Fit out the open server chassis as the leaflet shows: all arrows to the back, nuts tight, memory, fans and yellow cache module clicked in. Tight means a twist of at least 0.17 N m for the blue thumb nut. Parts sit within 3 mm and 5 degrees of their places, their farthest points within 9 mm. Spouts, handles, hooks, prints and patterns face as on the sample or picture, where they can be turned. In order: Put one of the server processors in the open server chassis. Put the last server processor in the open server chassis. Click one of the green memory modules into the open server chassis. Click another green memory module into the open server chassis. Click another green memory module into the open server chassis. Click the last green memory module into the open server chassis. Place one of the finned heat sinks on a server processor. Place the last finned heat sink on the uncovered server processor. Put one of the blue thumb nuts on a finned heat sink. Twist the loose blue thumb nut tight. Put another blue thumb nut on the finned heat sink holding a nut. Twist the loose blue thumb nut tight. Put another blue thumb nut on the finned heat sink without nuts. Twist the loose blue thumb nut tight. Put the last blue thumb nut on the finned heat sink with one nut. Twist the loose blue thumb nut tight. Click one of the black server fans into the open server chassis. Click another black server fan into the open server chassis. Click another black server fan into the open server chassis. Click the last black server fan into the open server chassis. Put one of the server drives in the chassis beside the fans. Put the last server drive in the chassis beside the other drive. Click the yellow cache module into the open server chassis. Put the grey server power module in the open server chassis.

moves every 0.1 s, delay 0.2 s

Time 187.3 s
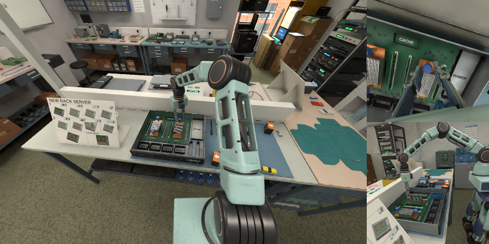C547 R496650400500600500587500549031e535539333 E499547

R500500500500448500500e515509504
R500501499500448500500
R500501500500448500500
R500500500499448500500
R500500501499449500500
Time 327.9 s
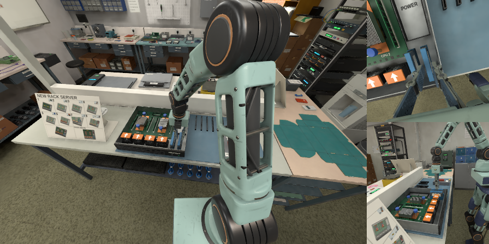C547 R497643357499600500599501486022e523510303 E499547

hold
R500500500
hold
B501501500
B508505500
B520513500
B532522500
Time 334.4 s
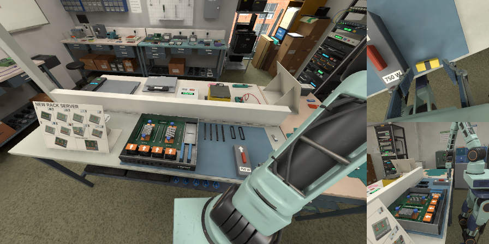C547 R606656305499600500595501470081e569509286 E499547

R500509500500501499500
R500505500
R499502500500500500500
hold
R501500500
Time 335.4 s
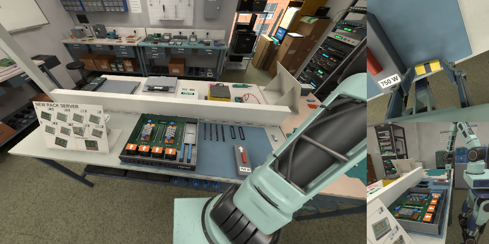C547 R607661305500600500595500469072e573511288 E499547

hold
R499499500
R499494500
R499486500
R497475502
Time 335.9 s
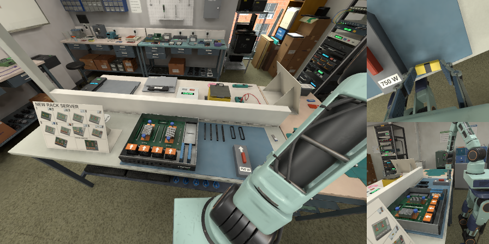C547 R606660305499600500595501469066e572511288 E499547

R493467505
R487465509
R482468512500499500500
R476473517
R470478521500499501500
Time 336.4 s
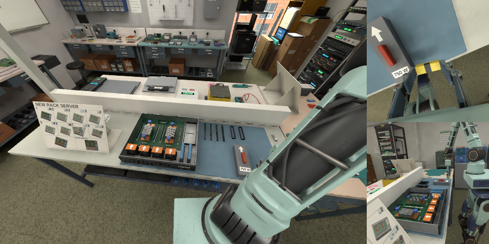C547 R603647307500600500595500469066e561504282 E499547

R465484525500498501500
R460489528
R458494529500498500500
R456498530
R456500531500499501500
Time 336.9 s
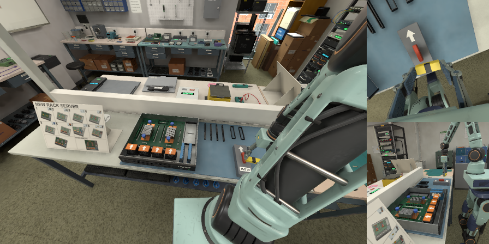C547 R587636319500600500596500472066e548500276 E499547

R456500532500498501500
R455500532
R455500531501499501500
R456500531501498501500
R456500531
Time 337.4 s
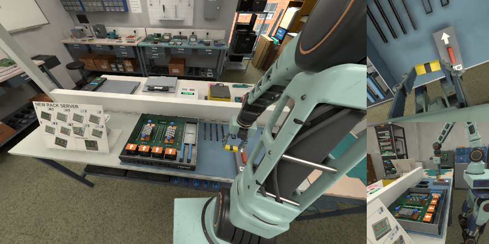C547 R563635336501600499597499475066e542500281 E499547

R456500531501498501500
R455500531
R456500530500498500500
R455500531
R455500532
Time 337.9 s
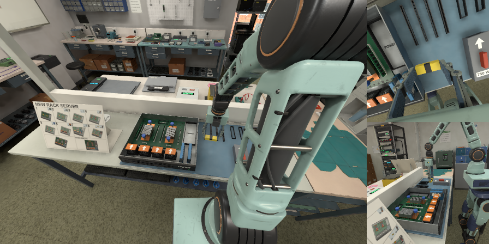C547 R539635353500600499597500478066e537504291 E499547

R456500532501498501500
R455500531
R455500531501498501500
R456500531501498500500
R456500531
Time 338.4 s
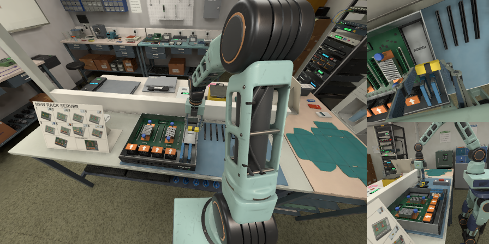C547 R515635370500600499598500480066e529510304 E499547

R455500531501498500500
R455501531
R456503531501498501500
R456505531
R459510529500499501500
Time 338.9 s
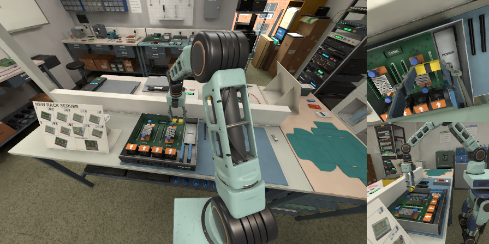C547 R491636387501600499599499483066e517522317 E499547

R463514526
R469520522501499501500
R476523517
R484526512
R491525508
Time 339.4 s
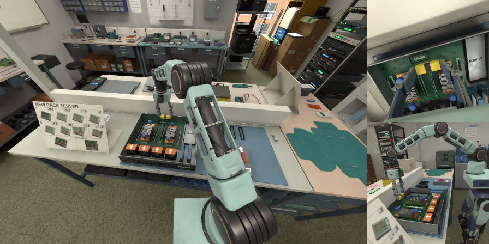C547 R470642402500600498599500485066e506541329 E499547

R496519503
R499512501
R500505500
hold
hold
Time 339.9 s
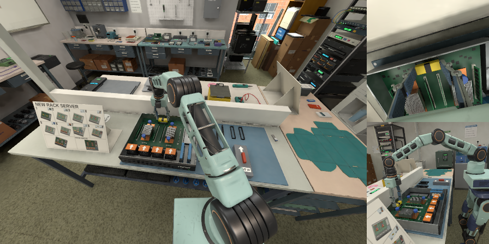C547 R465653406499600499599500486066e502552333 E499547

R500504500
R500510500500499500500
R500514500
R500515500
R500517501
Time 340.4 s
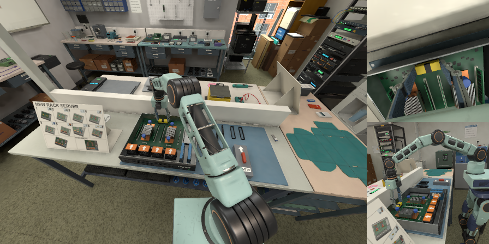C547 R465656406499600499599501486066e502553334 E499547

R500520501
R501524501
R501528501
hold
hold
